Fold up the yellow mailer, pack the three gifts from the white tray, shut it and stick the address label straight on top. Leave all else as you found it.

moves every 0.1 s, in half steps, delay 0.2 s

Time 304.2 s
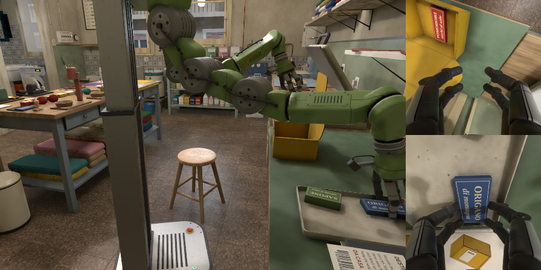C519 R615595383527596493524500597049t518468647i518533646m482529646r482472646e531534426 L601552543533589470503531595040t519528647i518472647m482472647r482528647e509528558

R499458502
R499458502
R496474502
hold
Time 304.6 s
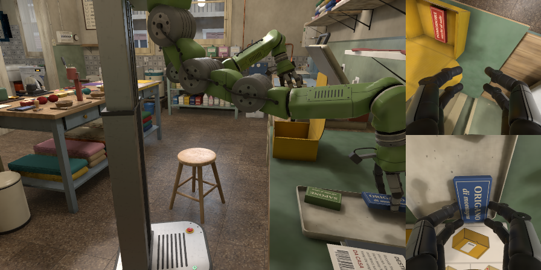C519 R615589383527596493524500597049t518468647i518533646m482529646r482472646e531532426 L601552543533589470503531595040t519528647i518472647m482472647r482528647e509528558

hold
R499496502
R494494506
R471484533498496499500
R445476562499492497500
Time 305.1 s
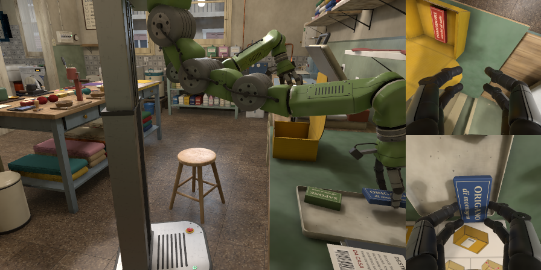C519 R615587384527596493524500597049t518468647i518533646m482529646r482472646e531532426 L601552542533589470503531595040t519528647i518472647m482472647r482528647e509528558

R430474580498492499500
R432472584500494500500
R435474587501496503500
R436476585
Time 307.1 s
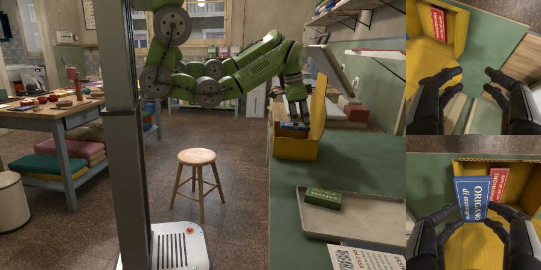C519 R586568475525597497521498598049t518468647i518533646m482529646r482472646e500538462 L601552543533589470503531595040t519528647i518472647m482472647r482528647e509528558

R518518563498504496500
R509540523499502497500
R501554498
R501556496
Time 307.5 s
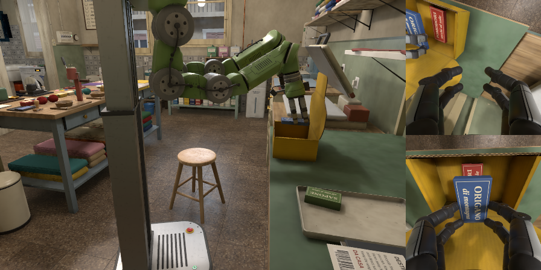C519 R592572491526596493525500597049t518468647i518533646m482529646r482472646e507537470 L601553543533589470503531595040t519528647i518472647m482472647r482528647e509528558

R499556497
R501554498
R501544498
R500532500
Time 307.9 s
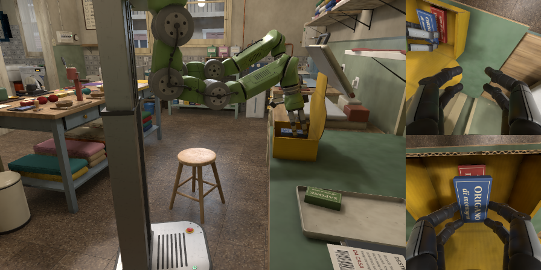C519 R593584490527596493525500597049t518468647i518533646m482529646r482472646e505542469 L601552543533589470503531595040t519528647i518472647m482472647r482528647e509528558

R498526499
R498524499500500500500
R498516499
hold
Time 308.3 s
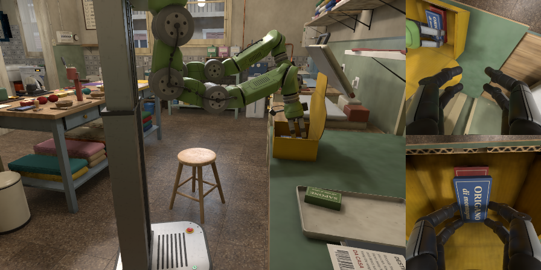C519 R593590490527596493525500597049t518468647i518533646m482529646r482472646e505545469 L601552543533589470503531595040t519528647i518472647m482472647r482528647e509528558

hold
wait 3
R499500497
hold
hold
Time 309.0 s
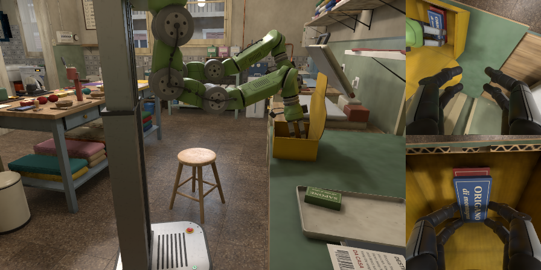C519 R593591490527596493525500597049t518468647i518533646m482529646r482472646e505545469 L601552543533589470503531595040t519528647i518472647m482472647r482528647e509528558

hold
Rt500509498i500486497m500489498r500510498
Rt500501500i500499500m500499500r500501500
Rt500499500i500501500m500501500r500499500
Rt500499500i500501500m500502500r500498500
Rt500498500i500501500m500503500r500497500
Rt500498500i500502500m500504500r500496500
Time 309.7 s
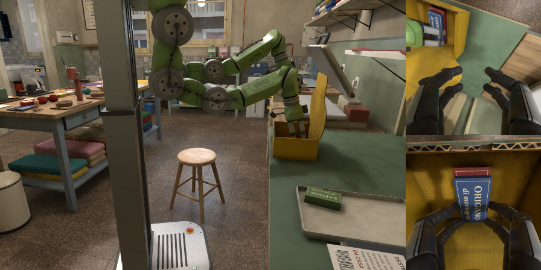C519 R593591490527596493525500597053t518466647i518535647m482529646r482472646e505545469 L601552543533589470503531595040t519528647i518472647m482472647r482528647e509528558

Rt500493500i500507500m500511500r500490500
Rt500495500
Ri500503500r500493501
hold
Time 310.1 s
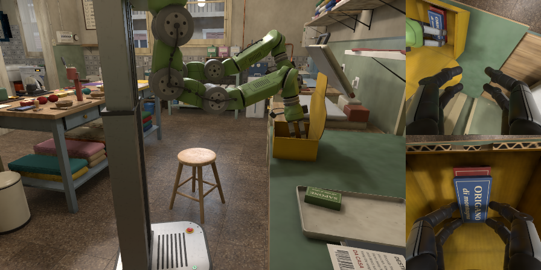C519 R593591490527596493525500597062t518462647i518539647m482536646r482466646e505545469 L601552543533589470503531595040t519528647i518472647m482472647r482528647e509528558

Ri500499500m500501501
Ri500499500r500499500
R497490501
R497476501m500499500
R497462501
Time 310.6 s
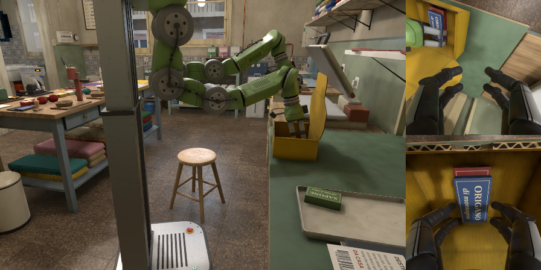C519 R593591490527596493525500597065t518460647i518541647m482541647r482461647e505545469 L601552543533589470503531595040t519528647i518472647m482472647r482528647e509528558

R496456499
R496448499
R494432501
R494418501
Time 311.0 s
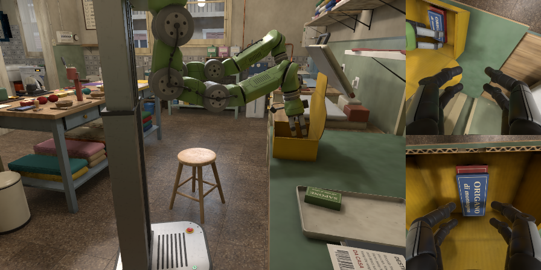C519 R593584490527596493525500597065t518460647i518540647m482540647r482460647e505542469 L601552543533589470503531595040t519528647i518472647m482472647r482528647e509528558

R493414500
R488434478
R481470439503500502500
R473502407507502504500
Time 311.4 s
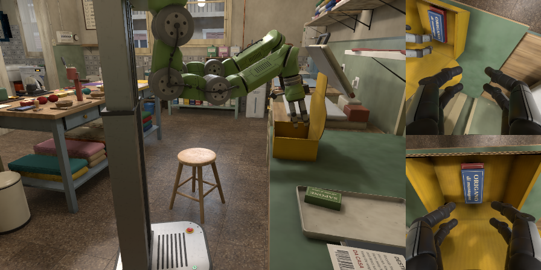C519 R592570490527596493525500597064t518460647i518540647m482540647r482460647e507536470 L601552543533589470503531595040t519528647i518472647m482472647r482528647e509528558

R472512395507502504500
R472512395505504503500
R472512397503504502500
R472514397503506502500
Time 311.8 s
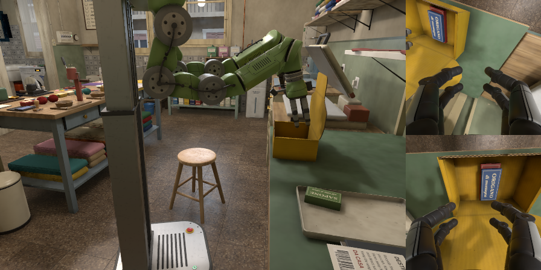C519 R587567471525597497526496597064t518460647i518540647m482540647r482460647e500537461 L601552543533589470503531595040t519528647i518472647m482472647r482528647e509528558

R474516399502508501500
R477520398502510501500e487520477 Le503498499
R479522397501510503500
R482524397499510504500
